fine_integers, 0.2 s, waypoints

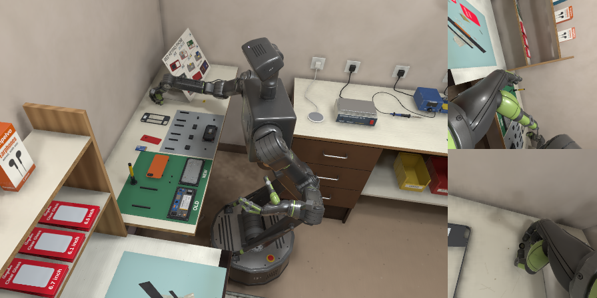R 533 -559 -6, 1 0 -100, 71 -70 1, 10, tips 17 29 106, 18 65 108, 6 43 74, -10 40 66, -21 39 59. L 118 346 267, 57 -77 28, -81 -49 32, 96, tips 15 12 123, 21 -106 124, 4 -106 125, -13 -107 122, -28 -104 102. Base. Camera 314 1072 1193, -8 -71 -70, -100 10 2
53330,-55936,-595,28922,12128,87,994,1744,2920,10643,1778,6483,10780,599,4346,7397,-985,4040,6585,-2139,3938,5928,11788,34554,26689,14063,-4351,15705,9600,1504,1202,12307,2111,-10568,12423,399,-10621,12530,-1255,-10689,12155,-2815,-10438,10222,0,0,0

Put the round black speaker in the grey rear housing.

53324,-55945,-583,28926,12130,84,69,1744,3412,10641,1892,5616,10791,620,4361,7388,-987,4041,6592,-2117,3939,5936,11738,34549,26697,14148,-4347,15767,9600,1502,1195,12310,2112,-10562,12425,399,-10616,12531,-1257,-10692,12153,-2816,-10435,10223,-8,39,0
